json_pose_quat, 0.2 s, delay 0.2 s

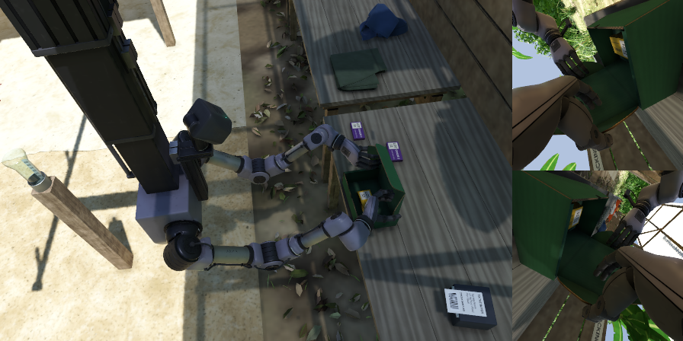R 777 -106 157, 98 7 -17, -7 100 0, 59, tips 15 7 124, 23 80 125, 5 81 125, -14 81 122, -35 81 110. L 779 121 158, 98 -8 -18, 8 100 0, 58, tips 15 -9 124, 24 -81 125, 5 -83 125, -14 -81 122, -35 -81 110. Base. Camera 343 -723 1346, -3 59 -81, 99 -10 -11
{"right": {"position": [0.777, -0.106, 0.157], "rotation": [0.643, -0.025, 0.765, 0.023], "gripper": 0.059, "thumb": [0.015, 0.007, 0.124], "index": [0.023, 0.080, 0.125], "middle": [0.005, 0.081, 0.125], "ring": [-0.014, 0.081, 0.122], "little": [-0.035, 0.081, 0.110]}, "left": {"position": [0.779, 0.121, 0.158], "rotation": [0.642, 0.032, 0.766, -0.025], "gripper": 0.058, "thumb": [0.015, -0.009, 0.124], "index": [0.024, -0.081, 0.125], "middle": [0.005, -0.083, 0.125], "ring": [-0.014, -0.081, 0.122], "little": [-0.035, -0.081, 0.110]}, "base": [0.000, 0.000, 0.000]}

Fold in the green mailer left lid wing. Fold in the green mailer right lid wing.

{"right": {"position": [0.767, -0.095, 0.160], "rotation": [0.626, -0.027, 0.779, 0.022], "gripper": 0.049, "thumb": [0.015, 0.008, 0.124], "index": [0.023, 0.070, 0.125], "middle": [0.005, 0.071, 0.125], "ring": [-0.013, 0.071, 0.122], "little": [-0.033, 0.071, 0.110]}, "left": {"position": [0.769, 0.110, 0.160], "rotation": [0.629, 0.033, 0.777, -0.026], "gripper": 0.047, "thumb": [0.015, -0.010, 0.124], "index": [0.023, -0.070, 0.126], "middle": [0.005, -0.071, 0.125], "ring": [-0.013, -0.071, 0.122], "little": [-0.034, -0.073, 0.110]}}
